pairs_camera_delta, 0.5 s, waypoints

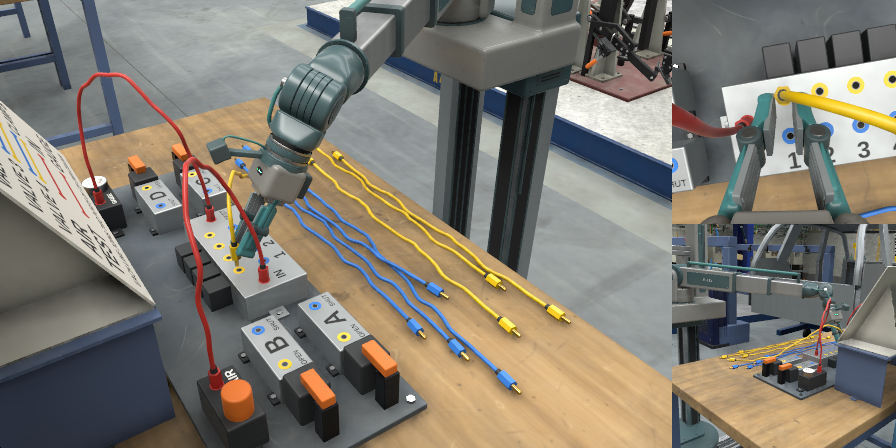R -129 26 932, -43 85 31, -42 -49 76, 13. Camera 633, -3 -83 -55

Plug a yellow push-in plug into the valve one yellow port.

position x=+2 y=+5 z=+4 rotation rx=+0.0 ry=+0.1 rz=+0.0 grip=-13
